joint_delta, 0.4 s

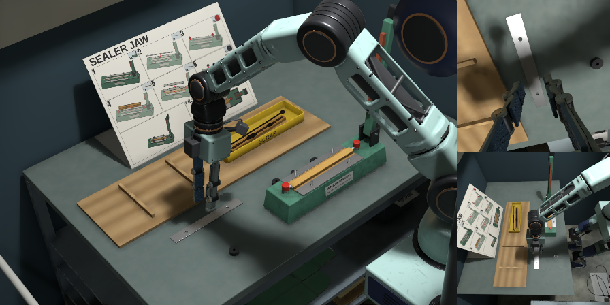R joints -29 37 -12 94 22 48 94, 525 229 74, -1 17 -99, -100 -1 1, 34. Torso joints 373. Base. Camera -523 875 1151, 65 -45 -61, -61 -79 -8

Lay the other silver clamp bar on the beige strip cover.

R502524509500512469492500 B500500500
